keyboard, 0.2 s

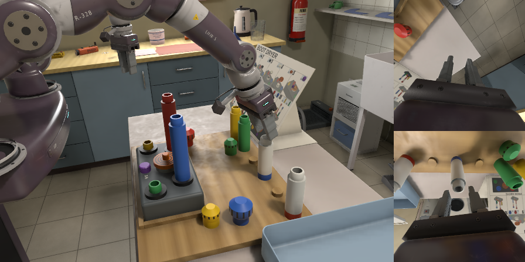R 154 370 696, 34 93 17, -44 0 90, 43. L -263 286 1060, 0 100 0, -79 0 61, 30. Base. Camera 538, -3 46 89, 100 7 0

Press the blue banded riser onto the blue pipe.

R> f15
